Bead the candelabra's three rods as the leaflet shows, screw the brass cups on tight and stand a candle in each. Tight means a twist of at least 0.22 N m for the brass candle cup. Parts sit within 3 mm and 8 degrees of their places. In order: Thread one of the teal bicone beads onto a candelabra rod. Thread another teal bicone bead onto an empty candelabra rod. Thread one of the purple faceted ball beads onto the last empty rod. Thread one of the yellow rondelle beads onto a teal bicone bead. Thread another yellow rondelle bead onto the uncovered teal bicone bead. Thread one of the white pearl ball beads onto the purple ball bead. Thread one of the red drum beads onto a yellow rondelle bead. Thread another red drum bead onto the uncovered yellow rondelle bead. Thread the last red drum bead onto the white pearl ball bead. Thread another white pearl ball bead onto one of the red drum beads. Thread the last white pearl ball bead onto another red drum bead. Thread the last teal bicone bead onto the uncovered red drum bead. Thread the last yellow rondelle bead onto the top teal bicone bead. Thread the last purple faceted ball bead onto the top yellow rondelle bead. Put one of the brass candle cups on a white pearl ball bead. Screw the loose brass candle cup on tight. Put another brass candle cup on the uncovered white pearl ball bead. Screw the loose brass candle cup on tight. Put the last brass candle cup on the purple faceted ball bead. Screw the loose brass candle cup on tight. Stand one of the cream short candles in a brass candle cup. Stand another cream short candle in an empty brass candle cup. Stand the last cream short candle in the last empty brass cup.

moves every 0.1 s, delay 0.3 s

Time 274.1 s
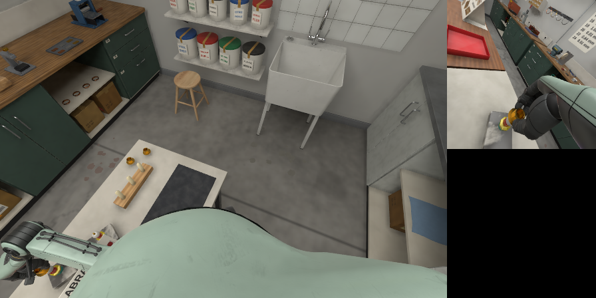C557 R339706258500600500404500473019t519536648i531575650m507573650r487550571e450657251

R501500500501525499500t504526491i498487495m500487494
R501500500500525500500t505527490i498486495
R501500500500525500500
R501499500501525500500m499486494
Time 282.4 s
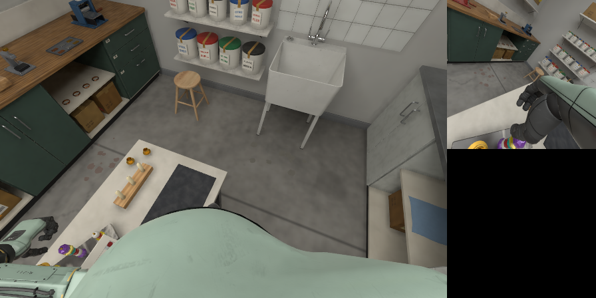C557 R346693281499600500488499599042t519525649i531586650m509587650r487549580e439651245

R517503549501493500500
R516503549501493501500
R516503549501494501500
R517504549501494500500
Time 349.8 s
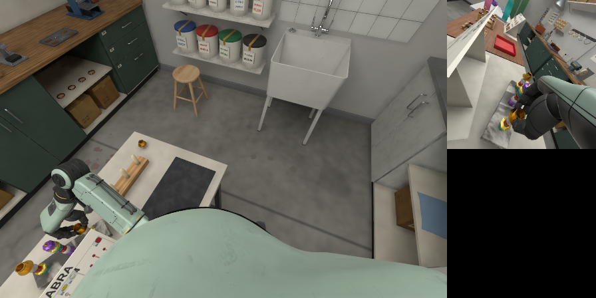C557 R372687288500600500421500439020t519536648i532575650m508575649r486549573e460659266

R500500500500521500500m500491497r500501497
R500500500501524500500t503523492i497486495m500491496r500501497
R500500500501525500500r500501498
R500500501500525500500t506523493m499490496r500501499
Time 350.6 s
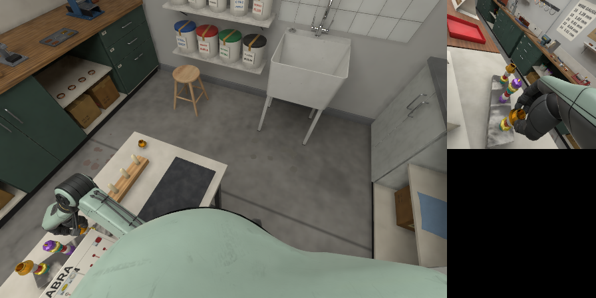C557 R372687288500600499401500486019t516536648i532574650m508576649r486551568e468664258

R500499501501522500500
R500500501501512500500t509527491
R501499501500504500500
hold
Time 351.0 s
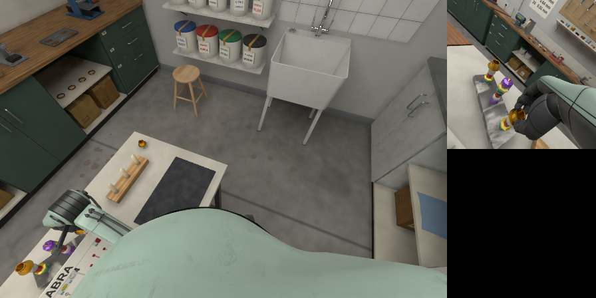C556 R372687288500600500403500524019t516536648i532574650m508575649r486551567e472666253

hold
R500500501501506500500
R500500501500511500500
R501499501500513500500t511527491
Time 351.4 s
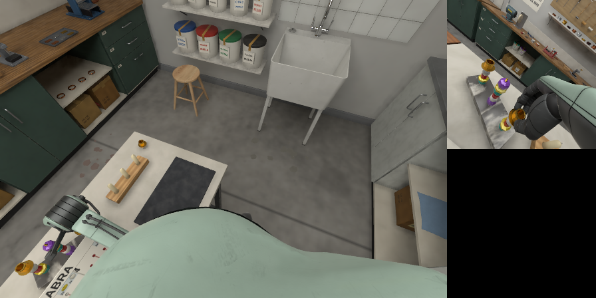C557 R372687288500600499405500530019t516536648i532573650m508575649r486551567e473666251

R500500501500513499500
R500500501500508499500
hold
hold
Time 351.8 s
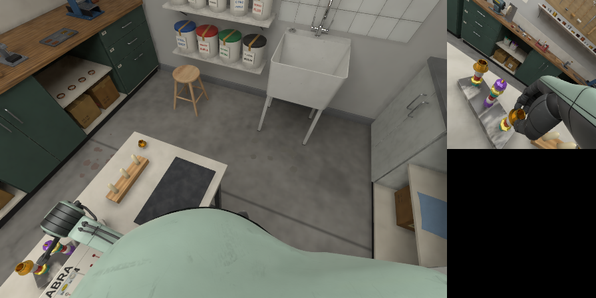C557 R372687288499600500411500545019t516536648i532573650m508575649r486551567e474666250

R501500501501506500500t512528491
R501500501500512500500
R500500501500514500500
R500500501500513499500
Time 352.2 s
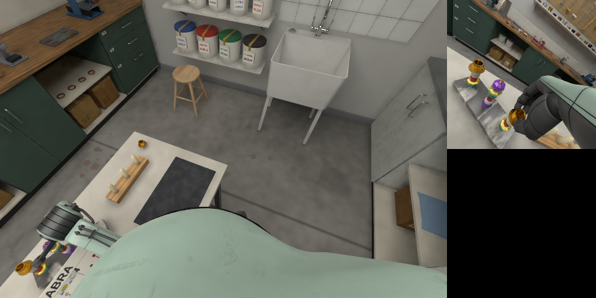C557 R372687288499600500415500552019t517536648i532573650m508575649r486551567e473666249

R500500501500508499500
Rt513527490
hold
hold
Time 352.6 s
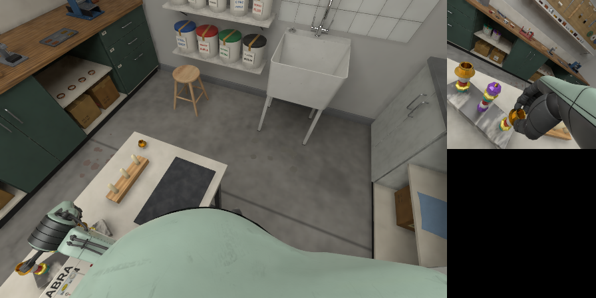C556 R372687288500600500424500565019t517536648i532573650m508575649r486551567e472666249

R501500501500507500500
R501500501500513500500
R500500501500514499500
R501499502500513499500
R501499502500508499500
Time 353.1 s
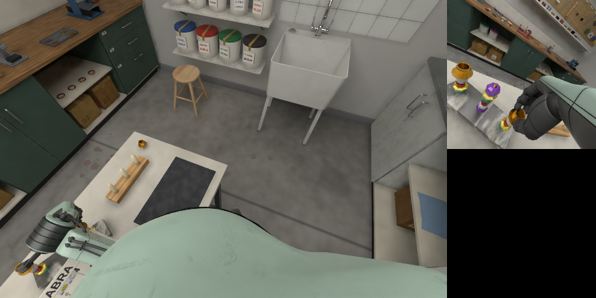C557 R372687288499600500427500569019t518536648i532573650m508575649r486551567e472666248

hold
R501500501500502500500t513528490
hold
hold
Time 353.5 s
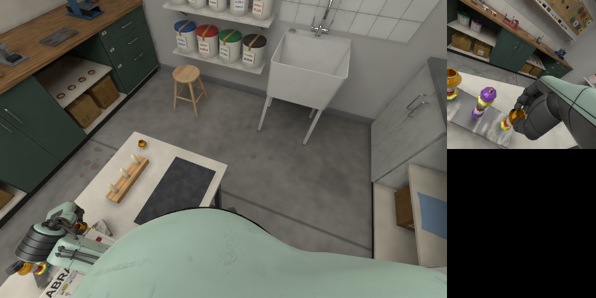C556 R372687288500600500439500580019t518536648i532573650m508576649r486551567e470665248

R501500502500506499500
R501500502500512499500
R501500501500514499500
R501500501500514499500
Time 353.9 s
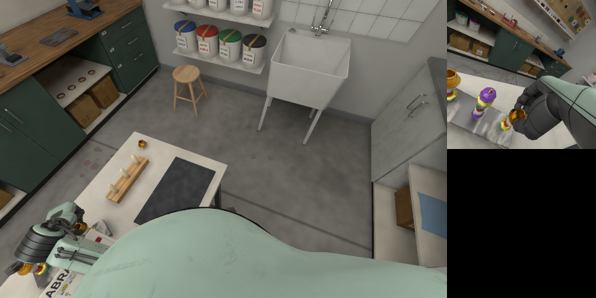C557 R372687288499600500440499580019t518536648i532573650m508576649r486551567e470665247

R501500502500509499500
hold
Rt514528490i496485495
hold
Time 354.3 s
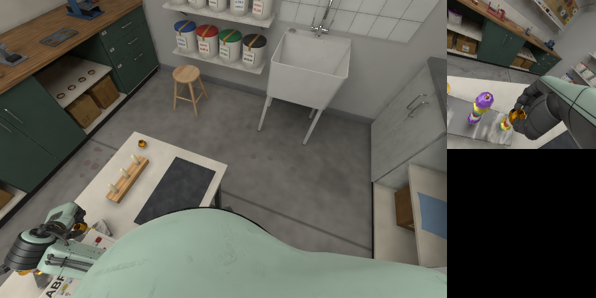C557 R372687288500600500457500590019t518536648i532573650m509576649r486551567e466664247

R501500501500502500500
R501500501500506500500
R501500502499509499500
R501500502499510499500
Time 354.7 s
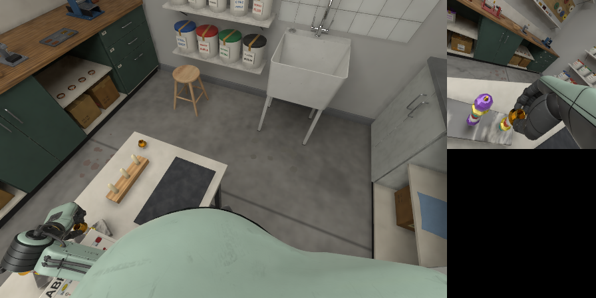C556 R372687288499600500458499591019t518536648i532573650m508576649r486551567e466664247

R501500501500509499500
R501499501500506499500t515529489i496485494
hold
R501500502500502500500
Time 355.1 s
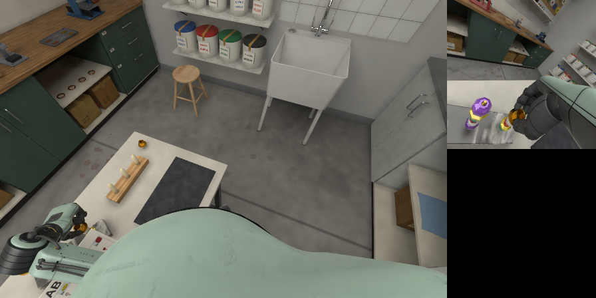C556 R372687288499600500469500595019t518536648i532573650m508575649r486551567e464664247

hold
hold
Rt512522493i497488496m499492497
Rt504507498i499496499m500497499
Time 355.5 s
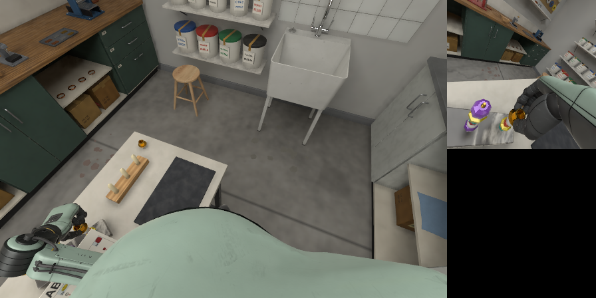C556 R372687288499600500471499596019t518536648i532573650m508575649r486551567e463664247

Rt500499500i500501500m500501500
hold
Rt501500500i499501500m500502500
Ri500501500
R500500499t501499500i500503500m500503500
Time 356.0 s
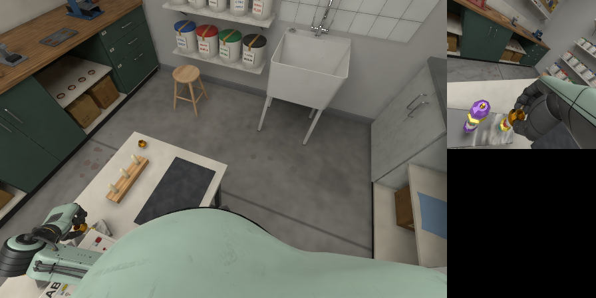C557 R372687289499600500471499596023t517533649i533574650m508576649r486551567e463663246

Rt502496499i500509499m500507500r500499503
Rt503494500i499509500m500507501r500497507
Rt502497500i499505500m500504501r500497508
Ri499501500r500499507
Rt500501500r500500505
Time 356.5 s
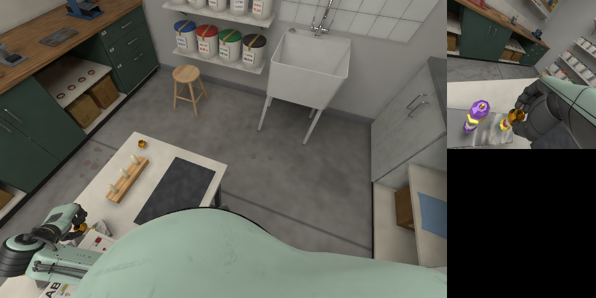C557 R372687288499600500472500596029t518531648i533579650m508580649r486551568e463663246

Ri499500500
Rr500500502
hold
R500499500
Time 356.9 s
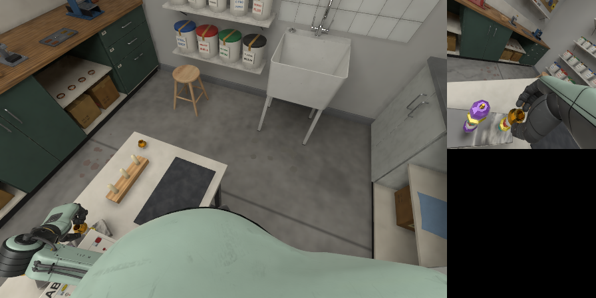C557 R372687288500600500472500596037t519528648i531584650m508584650r486548578e463663246

R500493500
R500485500t500498500i500502500m500502500
R500482500t500497500i500503500m500503500
R501483502
R503485508
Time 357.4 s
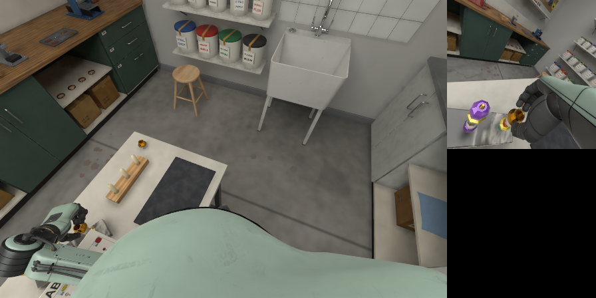C557 R372686288500600500472500596036t519528648i531584650m508584650r486548580e462663247

R507488515500500499500
R511491524
R514493533
R517495541
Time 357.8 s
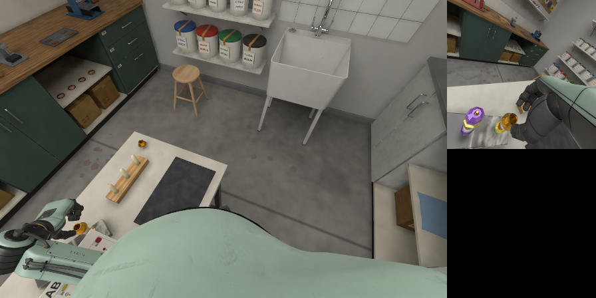C557 R372678290499600500472500596042t519526648i531587650m508587650r486548580e460662248

R519497546500499499500
R519499548
R518500550501499500500
R517501550
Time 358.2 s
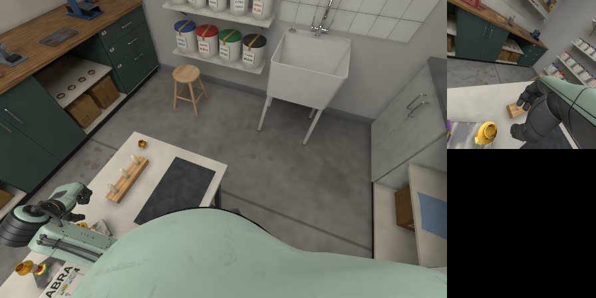C557 R378675304500600500472500596042t519525648i531587650m508587650r486548580e461662253

R517503549
R516505550501499500500
R515507550
R514508550501499500500
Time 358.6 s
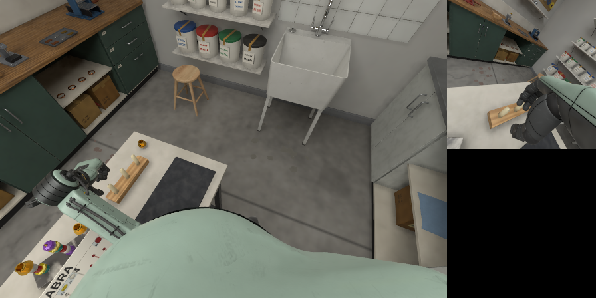C557 R386675326501600500470501595042t519525648i531587650m508587650r486548580e463661261

R513510550501498500500
R512512549501498500500
R511513549501498501500
R509516549501497501500
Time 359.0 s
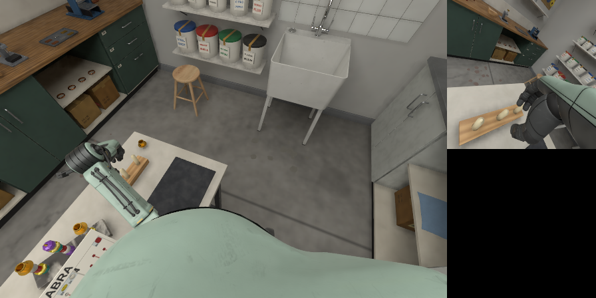C557 R393678348502600500468501595042t519525648i531587650m508587650r486548580e464659270

R508518549501497501500
R507520547501497501500
R506522545501497501500
R503523539502497501500
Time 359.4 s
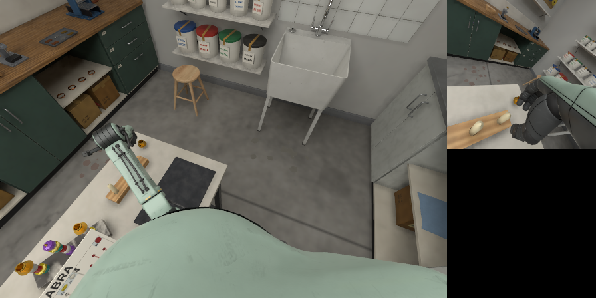C557 R399685373502600499463501593042t519525648i531587650m508587650r486548580e464653284

R501523532502496501500
R500521523501497501500
R499518516501498502500
R498514508501498501500
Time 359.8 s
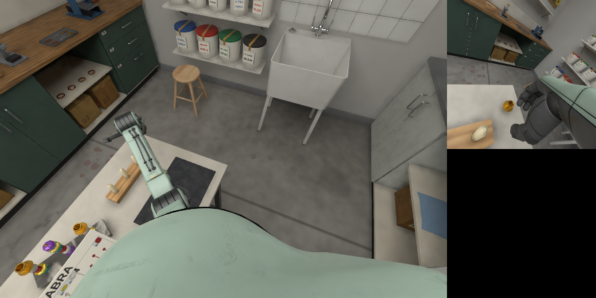C557 R401695392501600499459501591042t519525648i531587650m508587650r486548580e463646295

R499510503
R499505500
hold
hold
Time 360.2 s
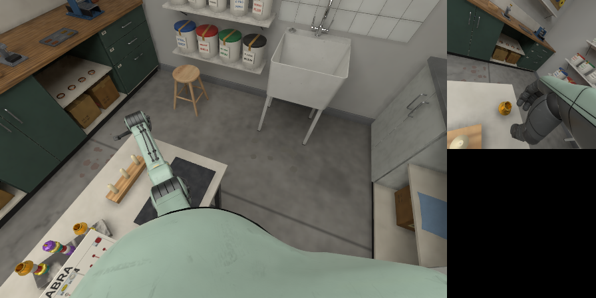C557 R401702398500600499456501590042t519525648i531587650m508587650r486548580e462643299

hold
hold
R494501502
R488503504
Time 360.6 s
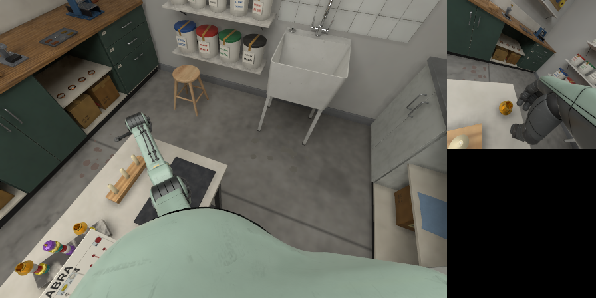C557 R401703398500600500455500590042t519525648i531587650m508587650r486548580e462643299

R483505506
R481508507
R485511506
R491514504
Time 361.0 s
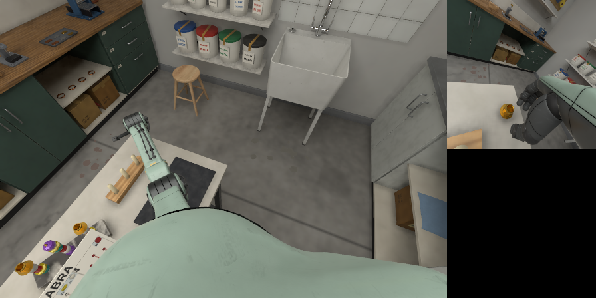C557 R397705400500600500456500590042t519525648i531587650m508587650r486548580e460641301

R496516502
R499515500
R500512499
R499508500
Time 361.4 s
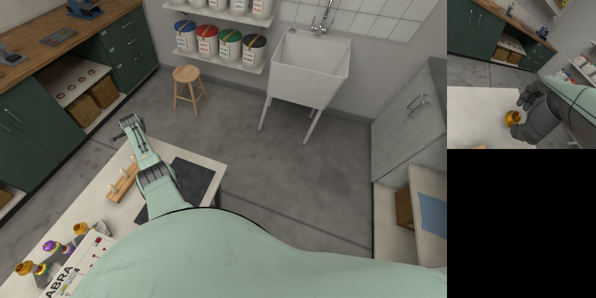C557 R392710402501600500455501590042t519525648i531587650m508587650r486548580e455633306

hold
hold
R501500500
Rt500502500i500498500m500498500
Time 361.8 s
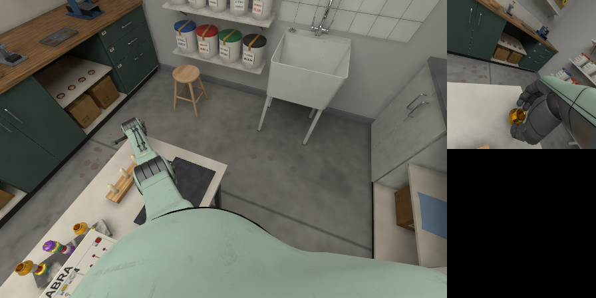C557 R391715402500600500455500590042t519525648i531587650m508587650r486548580e453630308

Rt500505500i500495500m500495500
Ri500495500
Rt500504500i500495500m500495500
Rt500503500i500495500m500495500
Rt500503500i500495500m500495500
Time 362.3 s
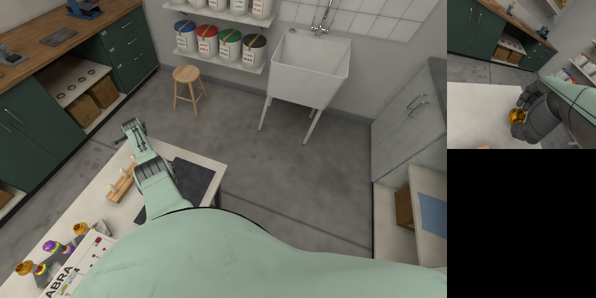C557 R392715402500600500455500590038t519527648i531585650m508585650r486548580e453630308

Rt500503500i500495500m500495500
Rt500504500i500495500m500495500
Rt500499500i500499500m500495500
Rt500503499i500498499m500499499
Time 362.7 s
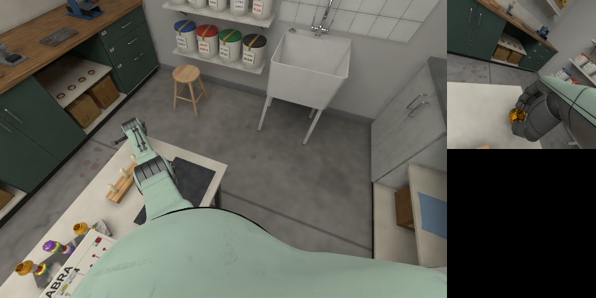C557 R392715402500600500455500590027t520532648i531578650m508578650r486548580e453630308

Rt500507498i499497498m500499498r500500497
Rt500506499i500498499m500500499r500500496
Rm500498499
Ri500497500r500500497
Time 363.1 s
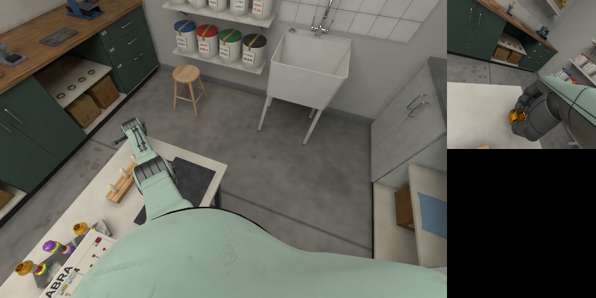C557 R392715402500600500455500590024t520532649i531575650m508575650r486548580e453630308

Rt501505499r500500497
Rr500500497
Rt501506499m500497499r500501497
R500499500
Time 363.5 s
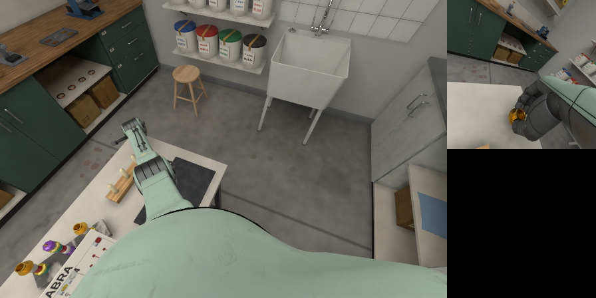C557 R392715402500600500455500590023t519533648i531576650m508576649r486549575e453630308

R500492500i499496499r500501498
R500485499t501506499r500501498
R498481496500497500500r500501498
R495480492500493500500t501507499
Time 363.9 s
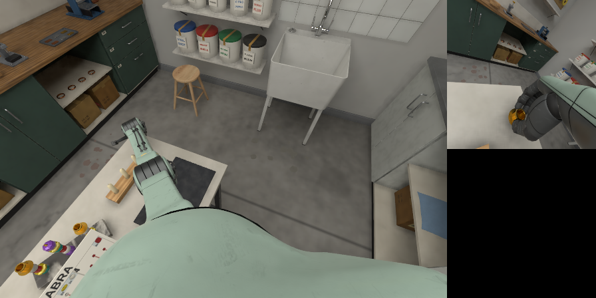C557 R392715402500600500455500590023t519534648i531575650m508576649r486549571e453630308

R491480486500488500500m499496499r500501499
R487481479500484500500r500501499
R485481474500483500500t502508498m500497499r500501499
R484482470499482500500
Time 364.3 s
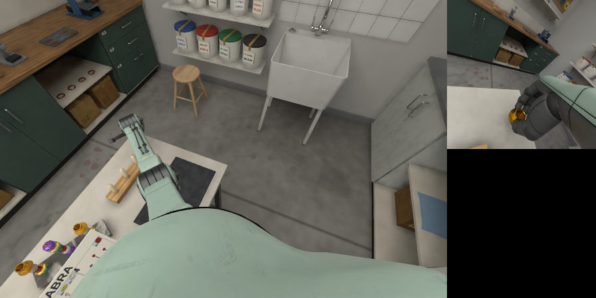C557 R391707400500600500451500587022t519534649i531575650m508575649r486551569e455635305

R483482467499481500500
R483483466499481500500
R483485464499482500500
R483485463499482501500
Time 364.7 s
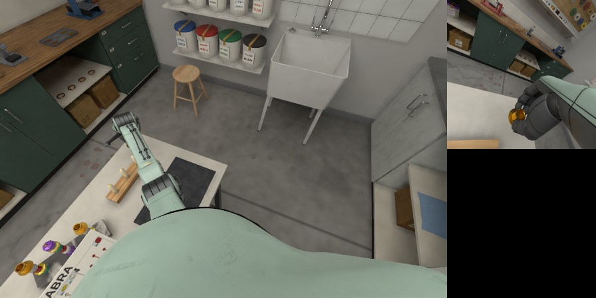C557 R384699389500600501430499572022t520534649i531575650m508575649r486552568e457641299

R483486462499481500500
R483486461499481500500
R484487461499482500500
R485488460499482500500
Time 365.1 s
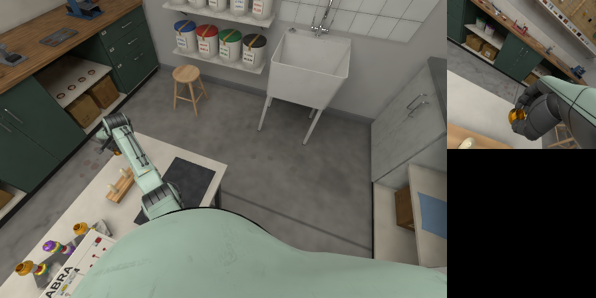C557 R377692373500600501413499549022t520534649i531575650m508575650r486552568e457645293

R485487460499481500500
R485487460499481500500
R486489461499482500500
R486489460498482500500
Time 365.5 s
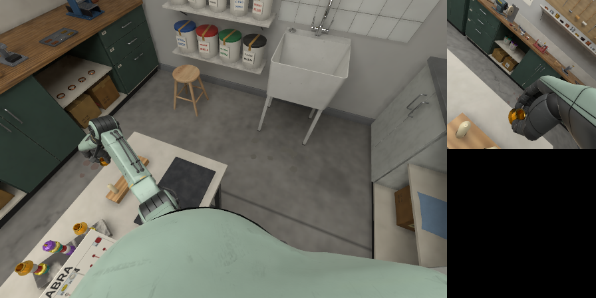C557 R370686356499600502403499523022t520534649i531575650m508575650r486552568e455647289

R487489460498482499500
R487489460499481499500
R488490460499481500500t500507498i499495498r500500499
R489490461499482500500
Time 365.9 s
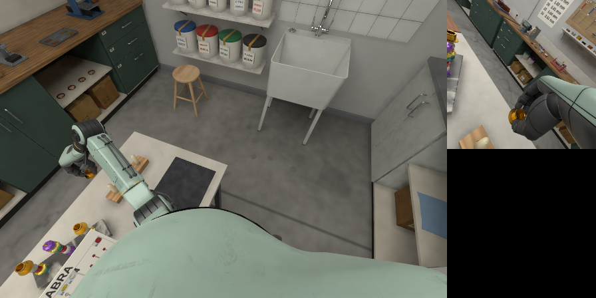C557 R364681338499600501400499494022t520534649i531575650m508575650r486552568e452647285

R489490462499482500500
R489490462499481500500
R490491462499481500500
R491492463499482499500
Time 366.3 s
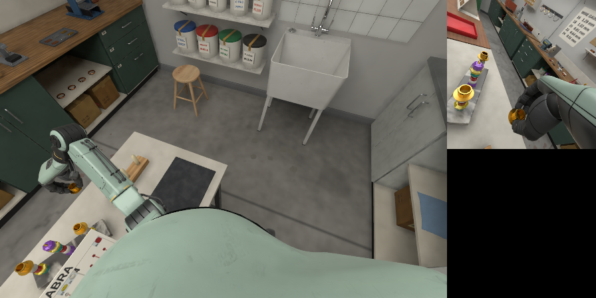C557 R359676320499600501406500466022t519534648i531575650m508575649r486552567e448647282

R492492464499482499500
R492492466499482500500
R493493468499482500500
R495494471500482500500
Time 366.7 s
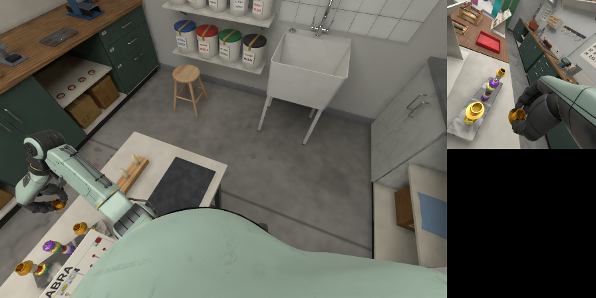C557 R354672303499600501419500441022t519534648i531575650m508575649r486552567e442645279

R496495475500484500500
R497497480499486499500
R497497485499489499500
R498498490500491500500
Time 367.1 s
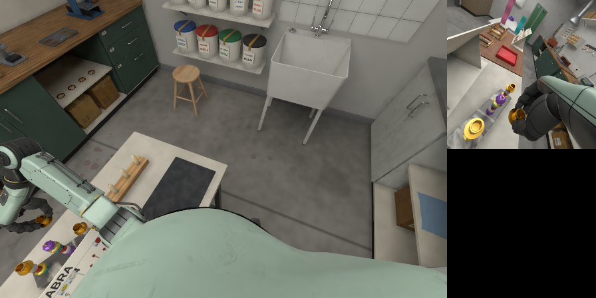C557 R351669289499600501439500421022t519534648i531575650m508575649r486552567e436641276

R500499493500494500500
R500499495
R500500498499499500500
R500500500
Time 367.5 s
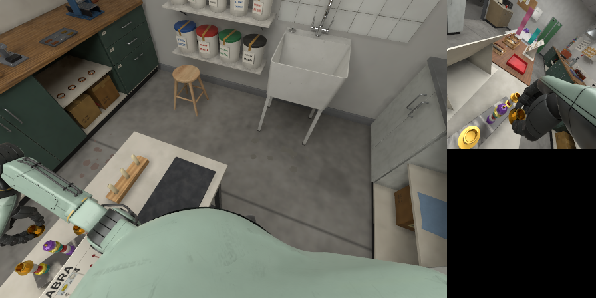C557 R350668282500600500455500411022t519534648i531575650m508575649r486552567e432638274

R500499500500500500500
R500499500
hold
Rt502508498i499496499
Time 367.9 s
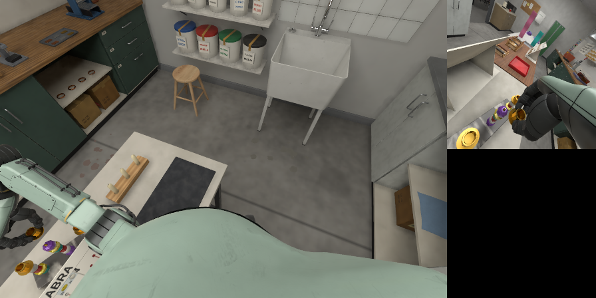C557 R350668280500600499457500410022t519534648i531575650m508575649r486552567e431638274

hold
hold
R504500494
R508500487
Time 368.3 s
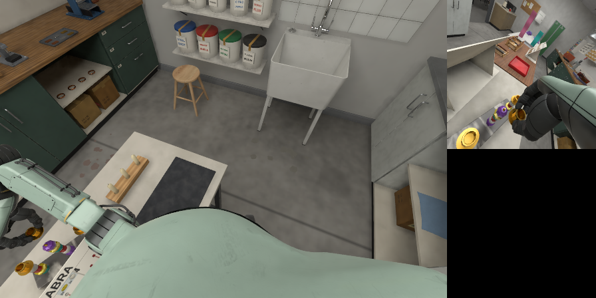C557 R350668280500600500457500410022t519534648i531575650m508575649r486552567e431638274

R511502484
R511503484
R508505490
R503507496
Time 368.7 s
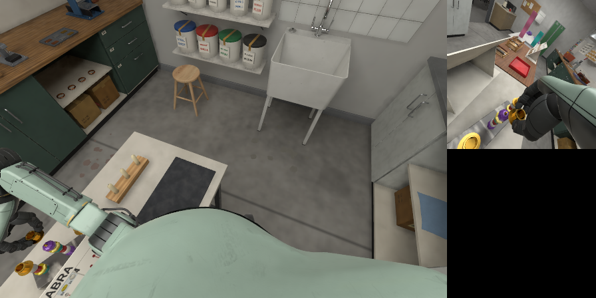C557 R352668277500600500457500410022t520534648i530575650m508575649r486552567e433640272

R501506499
R500505500
R500503500
R500502500
